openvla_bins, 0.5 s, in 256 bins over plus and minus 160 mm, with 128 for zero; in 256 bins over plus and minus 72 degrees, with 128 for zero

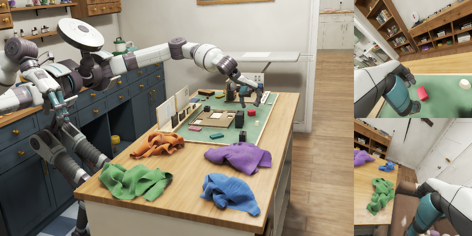R -427 -10 1207, 8 94 34, 68 20 -71, 119, tips 21 -14 152, 30 130 154, 6 130 155. L 397 -76 1880, 8 94 33, -96 16 -21, 51, tips 21 -22 153, 34 -94 155, 9 -94 154. Base. Camera 670, -7 -94 -34

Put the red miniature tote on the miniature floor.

128 128 128 128 128 128 255 128 128 128 128 128 128 128 128 128 133 152 122 127 128 129 111 128 128 128 128 128 128 128 128 128 128 128 128
